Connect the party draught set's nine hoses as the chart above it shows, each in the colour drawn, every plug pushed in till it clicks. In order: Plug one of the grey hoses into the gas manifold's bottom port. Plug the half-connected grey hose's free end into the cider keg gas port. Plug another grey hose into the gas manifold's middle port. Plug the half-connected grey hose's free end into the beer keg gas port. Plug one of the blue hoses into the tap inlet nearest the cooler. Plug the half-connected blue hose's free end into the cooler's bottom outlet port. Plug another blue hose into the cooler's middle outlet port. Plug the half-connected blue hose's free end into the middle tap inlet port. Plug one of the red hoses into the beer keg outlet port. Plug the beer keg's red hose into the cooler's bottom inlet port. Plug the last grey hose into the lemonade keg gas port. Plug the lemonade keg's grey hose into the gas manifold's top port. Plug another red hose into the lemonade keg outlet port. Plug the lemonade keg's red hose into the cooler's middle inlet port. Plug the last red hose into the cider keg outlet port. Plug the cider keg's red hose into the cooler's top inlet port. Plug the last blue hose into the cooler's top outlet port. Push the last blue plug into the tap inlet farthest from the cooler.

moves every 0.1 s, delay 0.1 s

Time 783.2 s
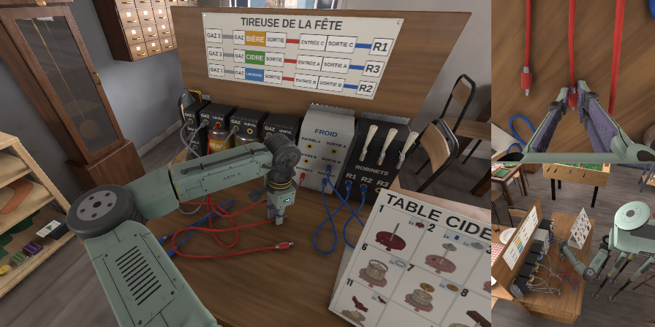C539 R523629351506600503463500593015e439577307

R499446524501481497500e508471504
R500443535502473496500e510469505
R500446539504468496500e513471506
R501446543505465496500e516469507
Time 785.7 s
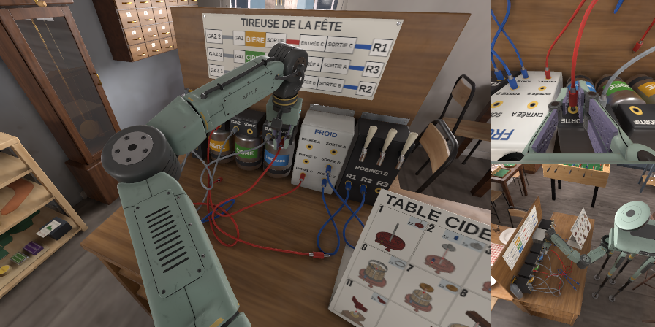C539 R527590389508598519407500538015e459555318

hold
R502501504
hold
hold
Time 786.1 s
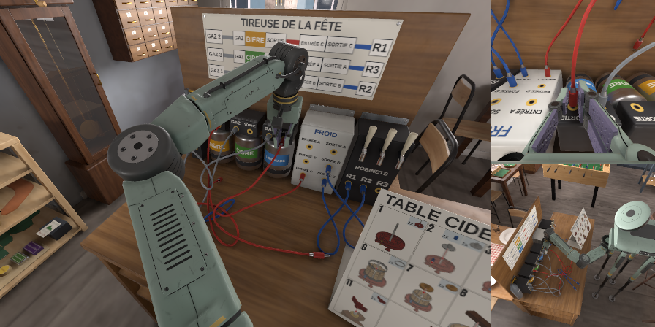C539 R528590390508598519407500538015e460555319

R502500505
R504500509
R505501512
R506501514
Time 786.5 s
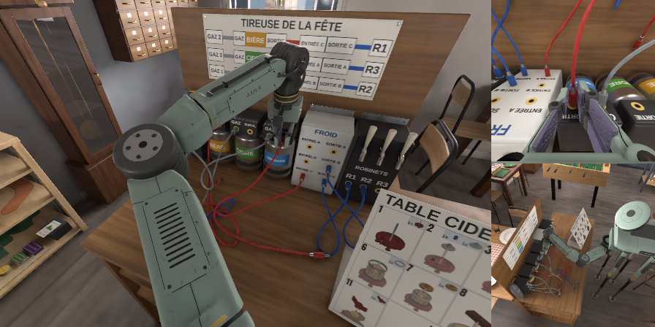C539 R528590392508598518407500538015e462555321

R505501511
hold
R502501505
R500501500e492496494
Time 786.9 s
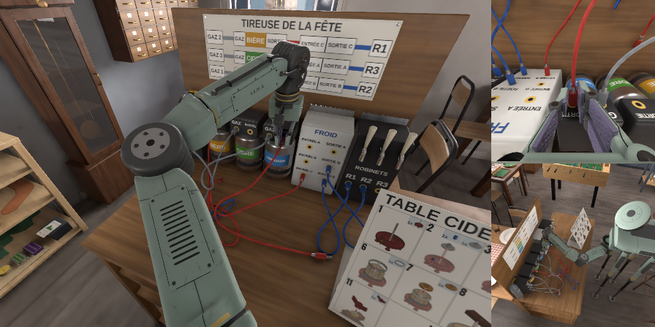C539 R528590393507598517407500538015e463555321

R500501499e492497494
hold
hold
R500500500500500500515
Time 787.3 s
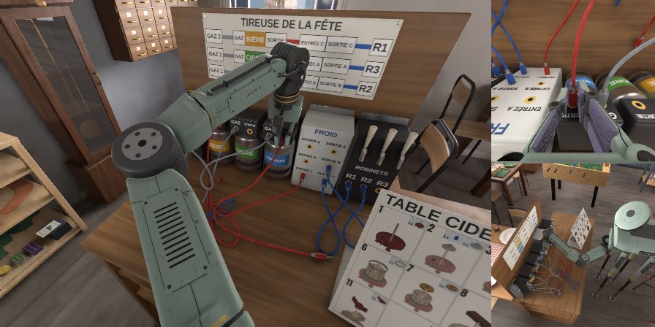C539 R528590392508598519407500538015e461554319

hold
R500500500
hold
hold
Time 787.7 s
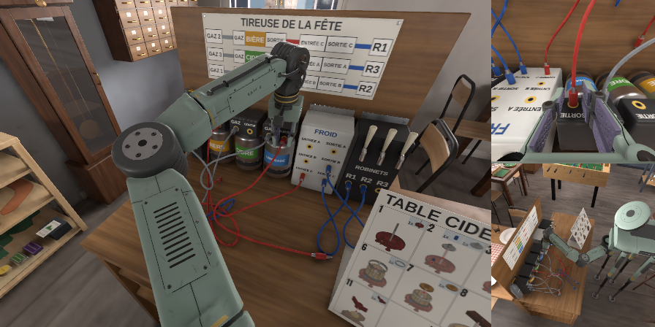C539 R528590392508598519407500538030e461554320

hold
R496493490
R493485478500502500500
R495481463501510500500
R501483451500518500500e476496481
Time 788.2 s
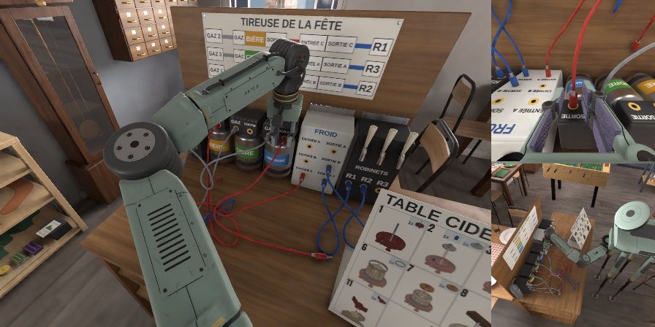C539 R526586386508598519408500540030e456553316

R507492443500526500500e476502482
R512502441499531500500e478510486
R513513441499532499500e481519491
R513519442499531499500e483522493
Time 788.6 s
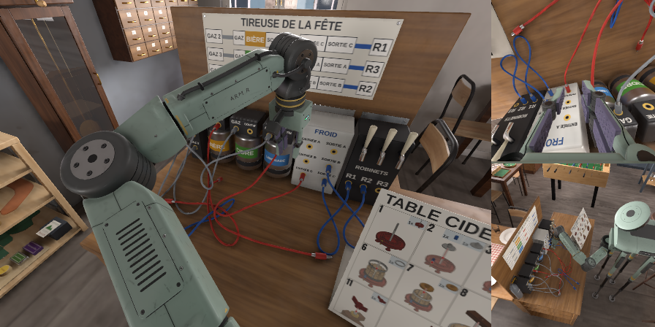C539 R530584363515598516429499570030e446556309

R513524443499531499500e486525495
R514529446499531500500e490528499
R516535449499531500500e494529502
R517539454499530500500
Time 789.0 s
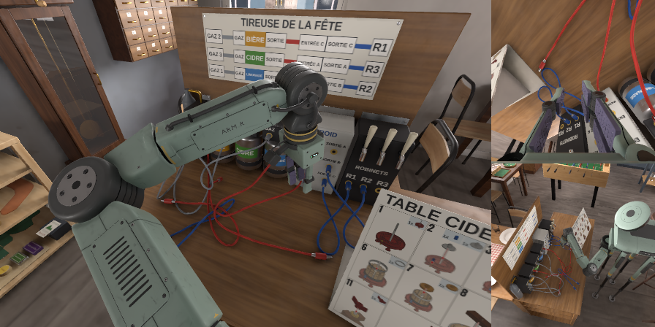C539 R535595340520598509465499594030e441566308

R519546460499530500500
R521549468499528499500
R519547478499523499500e510531511
R516542486499517500500
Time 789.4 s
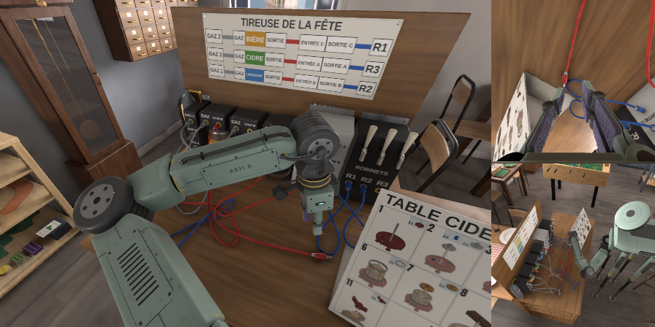C539 R542613325522597500505499600030e444580312

R509531493499510500500
R504521497
R501510499
R500503500
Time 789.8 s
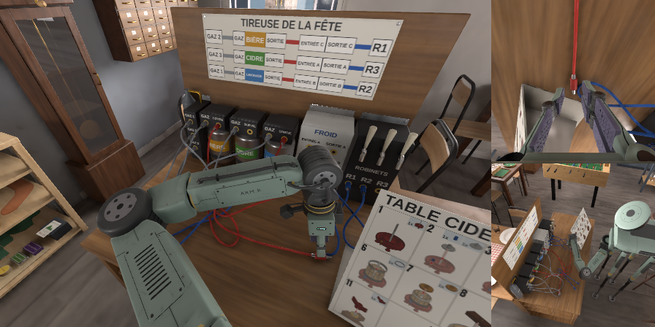C539 R546626323522597496517501599030e445586313

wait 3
R500500500
hold
hold
R498508500
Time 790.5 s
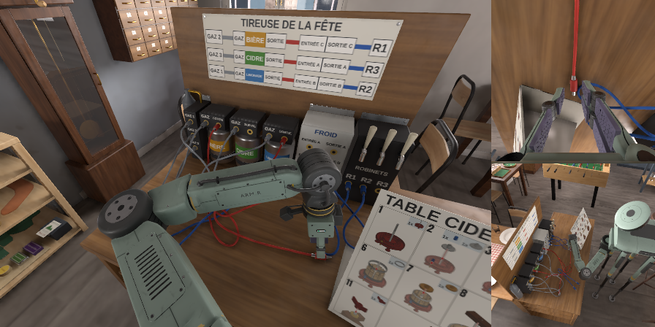C539 R546626323522597496517501599030e445586313

R495516499501499501500e495503495
R495521499
R497520499
R499516499
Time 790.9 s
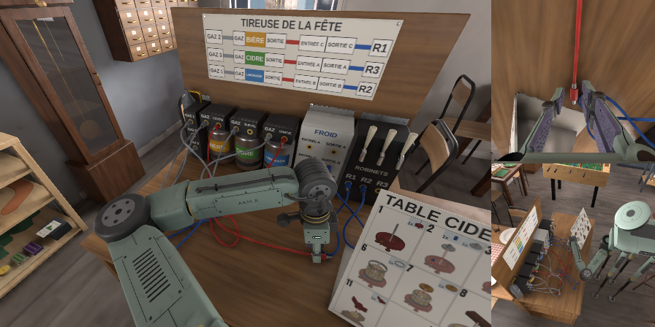C539 R544633323521598497516500599030e443589311

R500511500500500501500
R503505501
R506502502
hold
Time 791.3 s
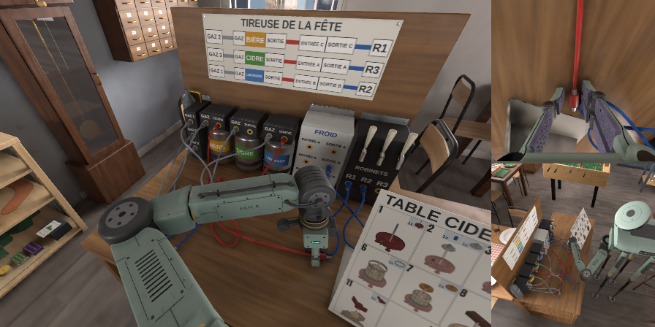C539 R545636323520598497516500599030e444590312

hold
hold
R500500500500500500470
hold
hold
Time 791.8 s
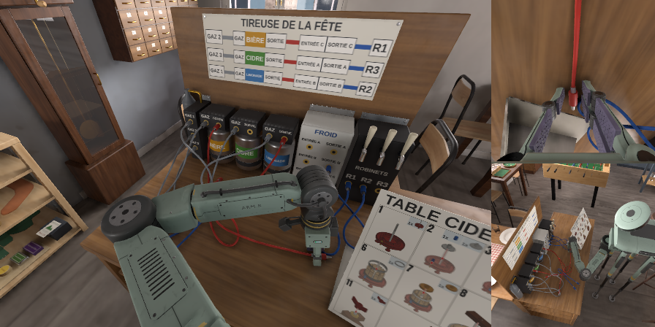C539 R546636323520598497516500599026e445590313

hold
hold
hold
hold
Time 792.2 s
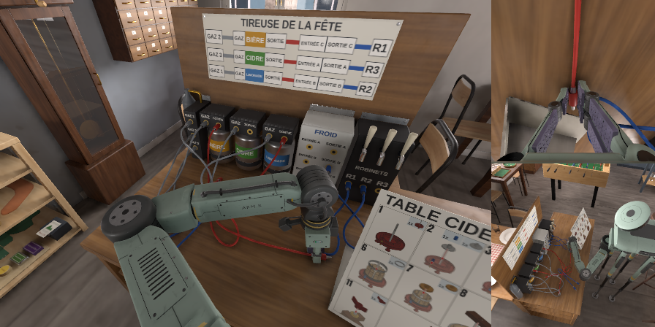C539 R546636323520598497516500599015e445590313

hold
R500487500
R500471501
R500454503500498500500e503475505
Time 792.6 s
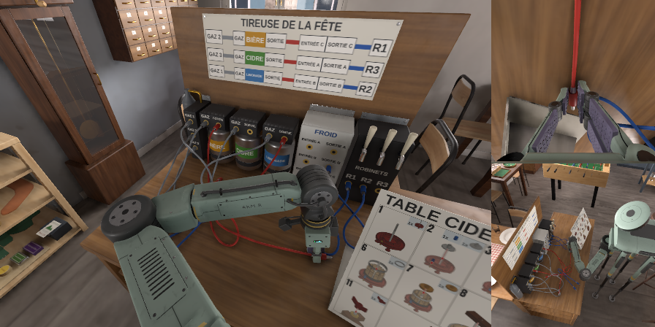C539 R546633323520598497516500599015e445588313

R500444507499495500500
R498444519499485500500e504465503
R497453533500474500500e502465500
R495468545500464500500e504468499
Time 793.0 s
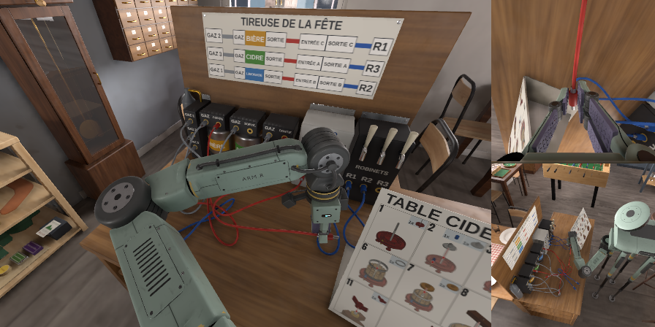C539 R545611328521598499501500600015e447574314

R495479552500458500500e505473500
R495488555500456500500e508477502
R496493556501456500500e513478505
R496499555501457501500e516483508
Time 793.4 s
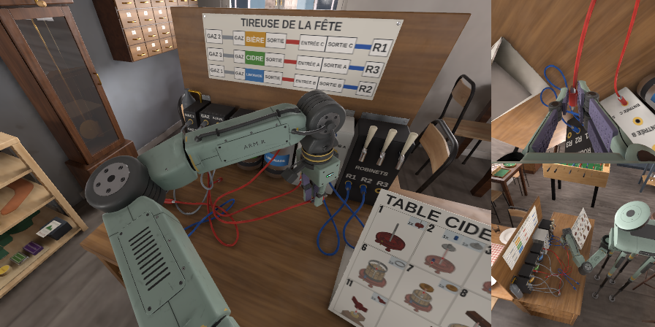C539 R543603349518598510446501584015e450564315

R497504556501457501500e520486511
R501509551501466500500e522492513
R504511545502477500500e523497514
R506510533501488500500e518500511
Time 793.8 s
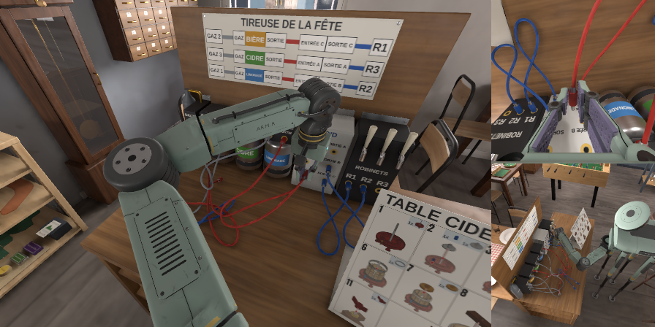C539 R543605371510598517411501545015e459560320

R506509521e512503508
R504505510
hold
R501500500501500500500
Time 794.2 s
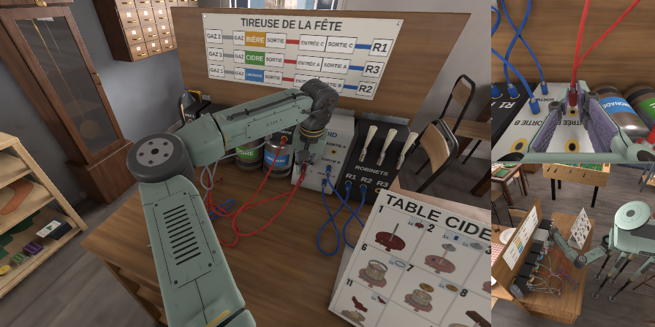C539 R545607379508598518408501539015e463561323

hold
hold
hold
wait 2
R501500502500499500500
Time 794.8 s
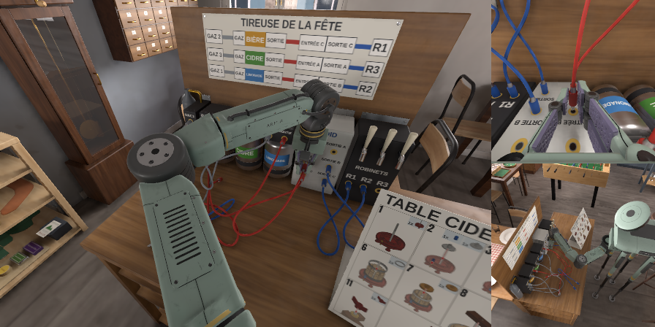C539 R545607379508598519408500539015e463561323

R502500504
R502500505500499500500
R503500505
R503500506
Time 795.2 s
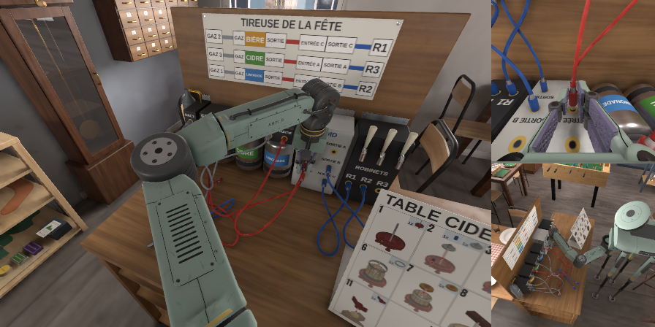C539 R546607380508598519407500537015e464561324

R503500507
R502500506500500500500
hold
hold
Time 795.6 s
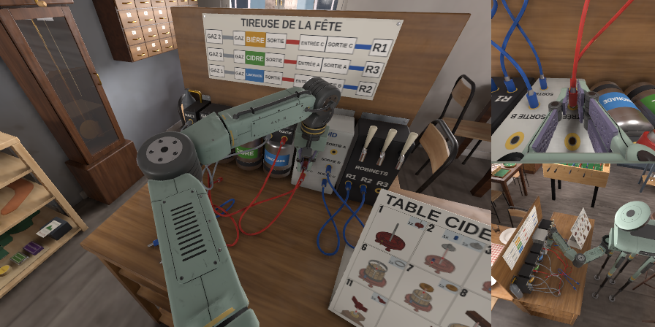C539 R547607382508598518407500537015e466561324

hold
R502500505
R504500509
R505501512
R506501514
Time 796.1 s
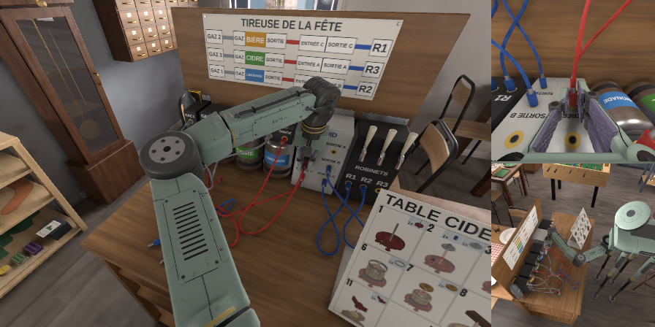C539 R547607383507598517407500537015e468562326

R505501511
R504500510
R502500504
R500500500
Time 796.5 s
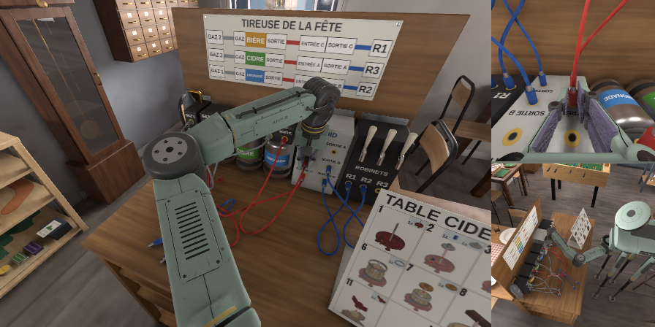C539 R548607384508598519407501537015e467562326

R500500499
R500500499
hold
hold
R500500499500500500515
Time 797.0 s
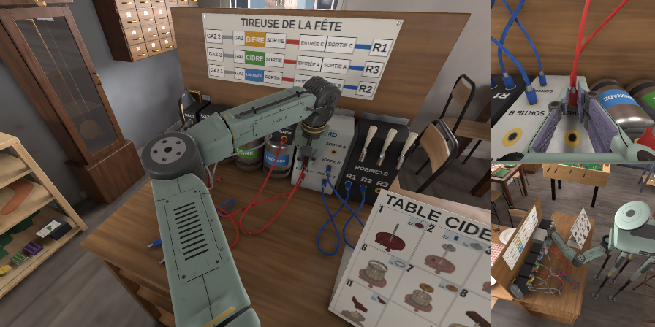C539 R547607384508598519407500537015e467562325

hold
hold
hold
hold
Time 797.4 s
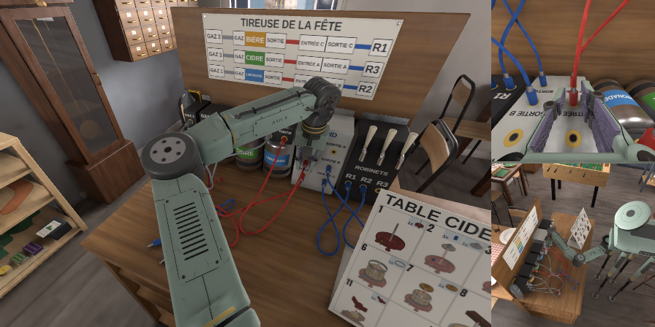C539 R547607384508598519407500537030e467562325

hold
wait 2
R497488494e497491496
R492477485500498500500e491484491
R480475471499491500500e480482484
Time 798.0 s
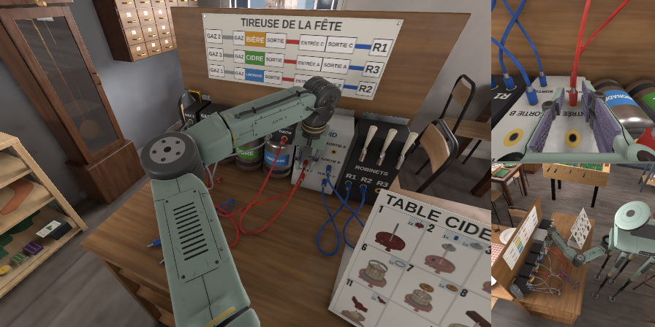C539 R547606383508598519407500537030e466561324

R469483459497483501500e470484477
R461493452496476501500e463487471
R458500451496472501500e462490468
R456507452496469500500e462494466
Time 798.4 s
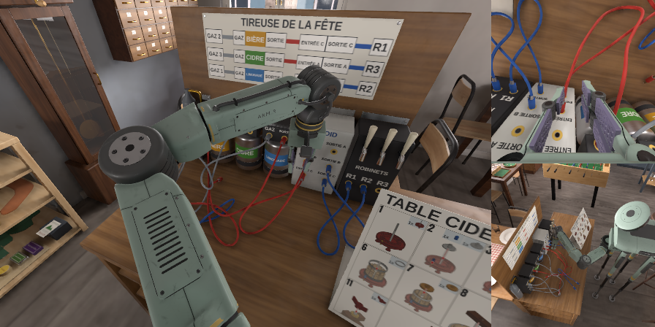C539 R536598368503598518401500517030e455554316

R454511454495467500500e463496463
R453514456494465499500e464498460
R454516460494464499500e467500459
R453519463494461498500e468503456
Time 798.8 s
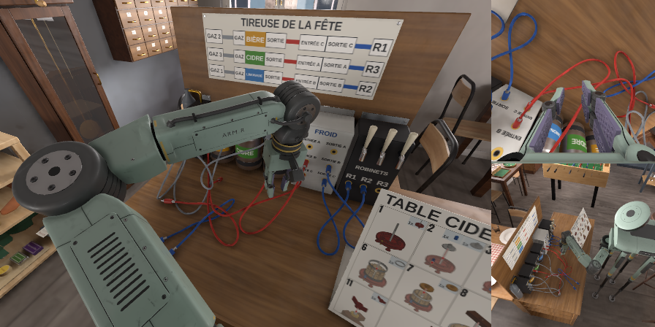C539 R515603347497599512406501465030e436552296

R453522467495460497500e470505453
R453526473495459497500e472509453
R454530478495458496500e476511454
R462532486496463496500e482512462
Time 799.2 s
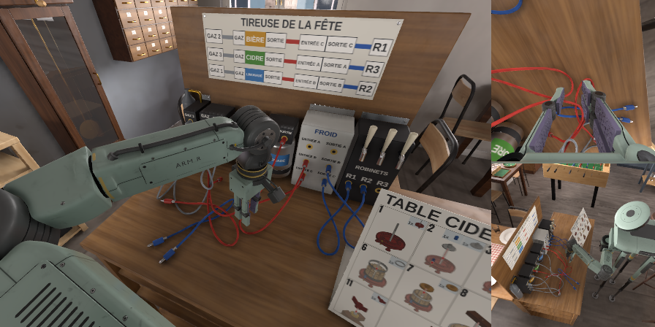C539 R496612335497600503440501420030e424556277

R470533492498469497500
R483527497499482499500
R492521499499492500500
R498512500
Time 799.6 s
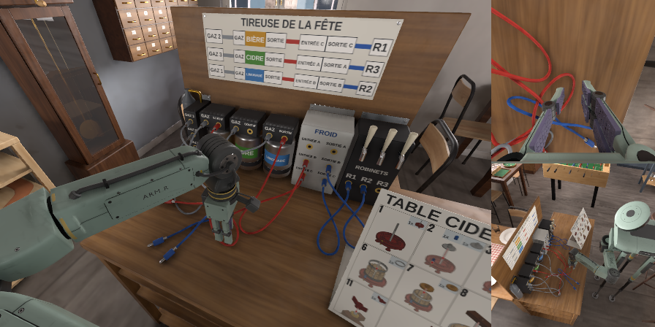C539 R485625332500600500473500404030e420560269

hold
hold
hold
hold
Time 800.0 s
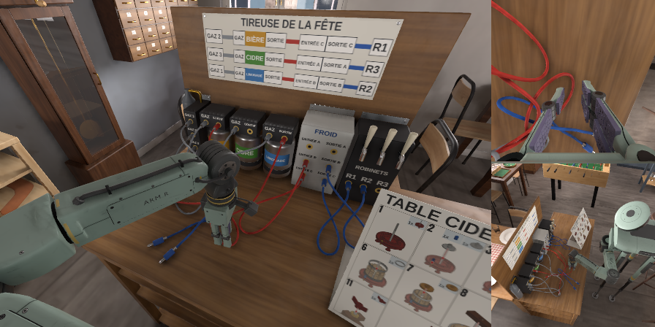C539 R485627332500600499473499404030e420561269

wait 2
R500507500
R500515500
R500521500
R500521500
R500516500
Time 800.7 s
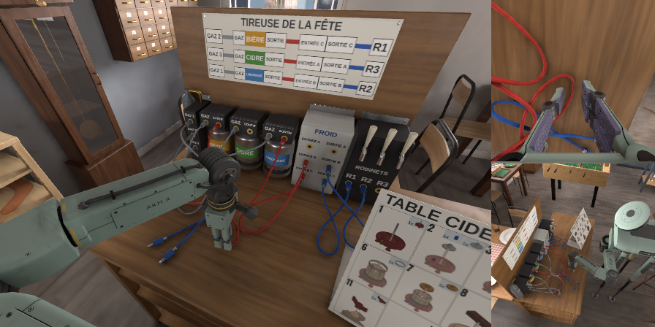C539 R485633332500600499473499404030e419565270

R500510500
hold
hold
hold
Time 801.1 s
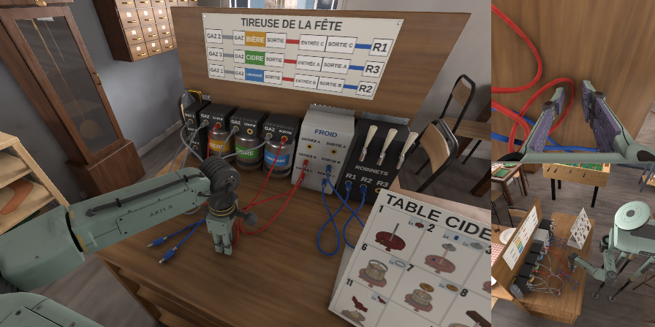C539 R485636332500600499473499404030e419566271

R500500500500500500470
hold
hold
hold
hold
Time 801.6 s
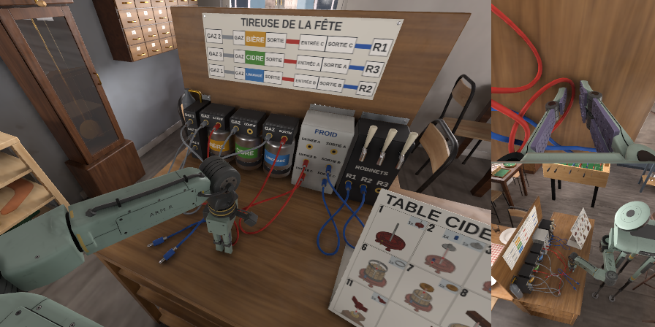C539 R485636332500600499473499404014e419566271

hold
hold
hold
hold
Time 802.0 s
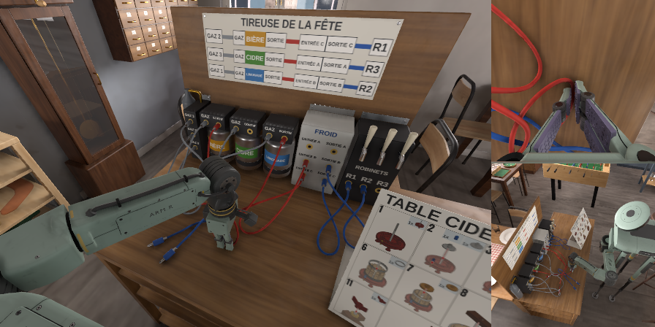C539 R485636332500600499473499404005e419566271

hold
R500494499501500500500
R501484499502501501500e501489496
R501466500504502502500e502479492
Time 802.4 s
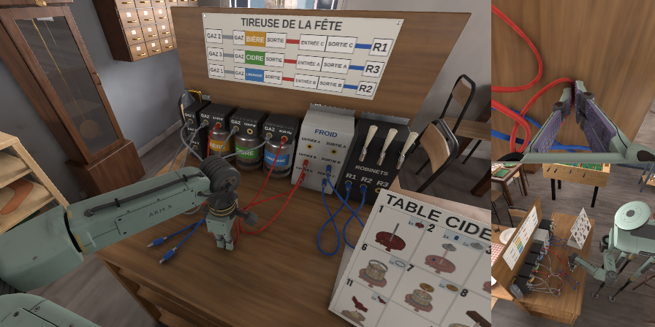C539 R485634331500600501473501404005e419564269

R501451500506503502500e503475488
R501442500507504503500e504473487
R502439500508506504500e506472488
R505442501509510508500e509471494
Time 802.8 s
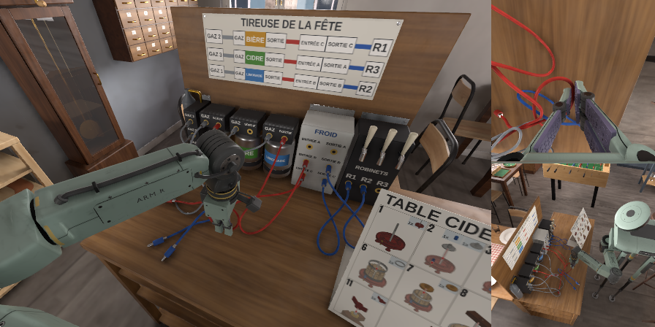C539 R485612332496599511467509406005e421553264

R507445502510515512500e510473499
R509448503512519514500e507487508
R509448504514521515500e506491508
R508449505516521515500
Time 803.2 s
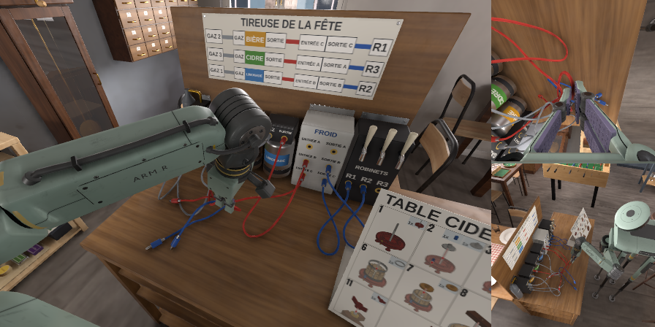C539 R489589332483594531443516419005e424546265

R508450504518520514500
R508450504519520513500
R508450504519520512500
R509450504515519514500e501500505
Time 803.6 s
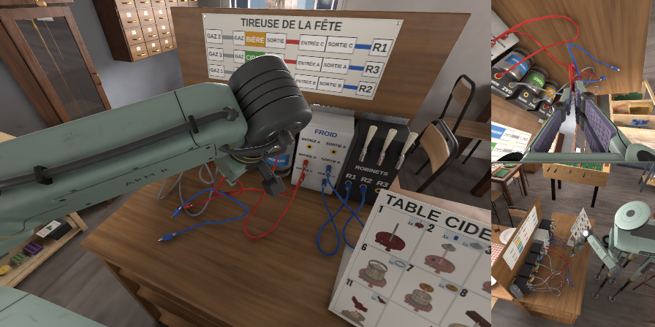C539 R492568334480578559420521444005e424544263

R510450503512517517500e506497517
R512450503509516521500e511495531
R512450502509515523500e514496538
R512449502510516524500e515495534
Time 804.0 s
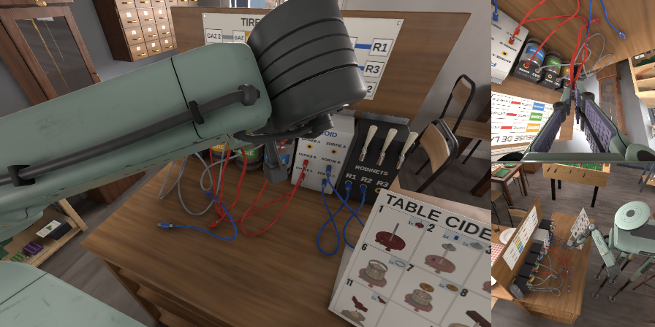C539 R497547335477562575405503468005e428542274

R511449502511517523500e512496525
R511449502513518523500e508497514
R510454502513517520500e502499503
R507465502510514515500
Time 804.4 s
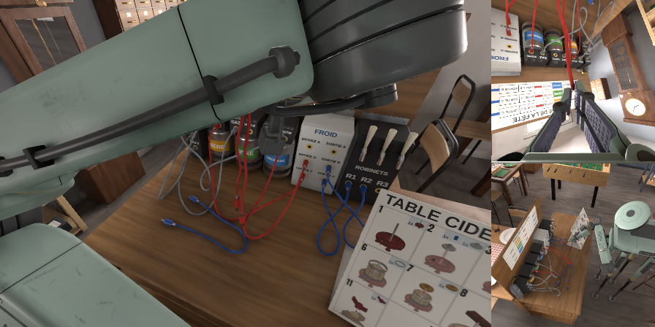C539 R501527335480542589403476490005e432541280

R504477501507509509500
R502490501504505504500
hold
hold
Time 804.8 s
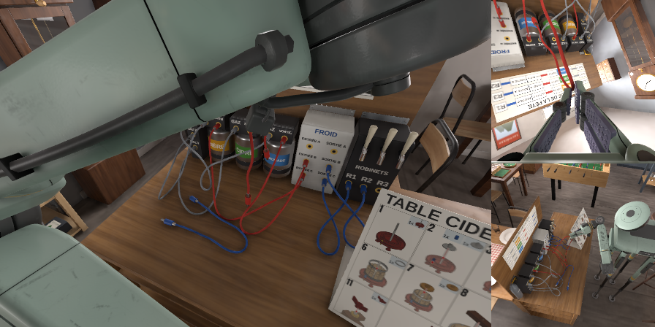C539 R502521335485534593405468497005e431542280

R500500500
hold
hold
hold
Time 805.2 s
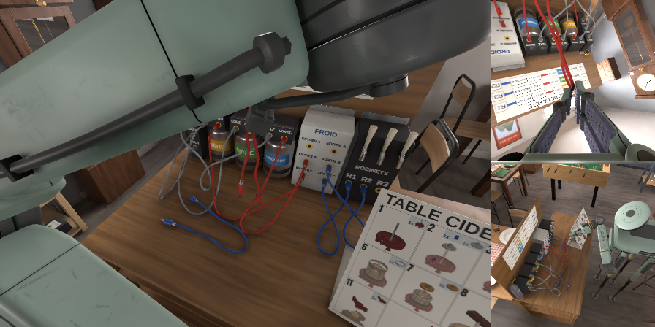C539 R502521335485534593405468496005e431542280

hold
hold
hold
hold
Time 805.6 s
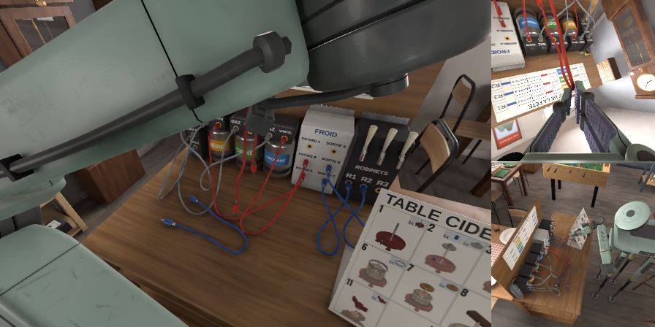C539 R502521335485534593405468496005e431542280

hold
hold
hold
hold
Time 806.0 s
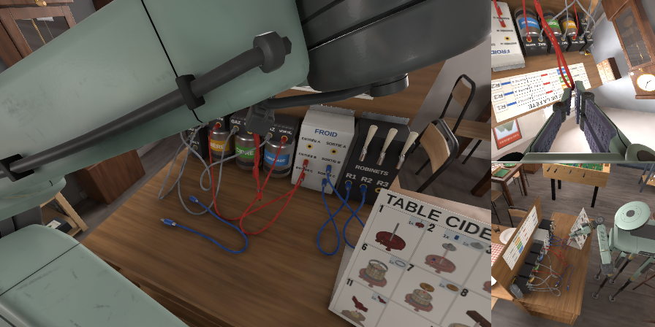C539 R502521335485534593405468496005e431542280

hold
hold
hold
hold
